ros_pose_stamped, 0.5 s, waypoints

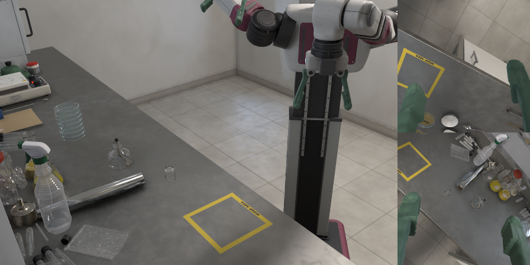R 259 -322 1355, 64 -40 -66, -29 -92 28, 100. L 527 -48 1200, 0 0 -100, 0 100 0, 100. Camera 1416 -150 1597, -86 -19 -47, -19 98 -6
right_pose: {position: {x: 0.2586, y: -0.3219, z: 1.3554}, orientation: {x: 0.906, y: -0.081, z: 0.369, w: 0.189}}
right_gripper: {position: 0.1000}
left_pose: {position: {x: 0.5273, y: -0.0482, z: 1.1999}, orientation: {x: 0.000, y: -1.000, z: -0.001, w: 0.002}}
left_gripper: {position: 0.1000}

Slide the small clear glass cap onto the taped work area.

right_pose: {position: {x: 0.2840, y: -0.2934, z: 1.3231}, orientation: {x: 0.941, y: -0.059, z: 0.321, w: 0.085}}
left_pose: {position: {x: 0.5381, y: -0.0544, z: 1.1972}, orientation: {x: 0.077, y: -0.996, z: 0.029, w: -0.020}}
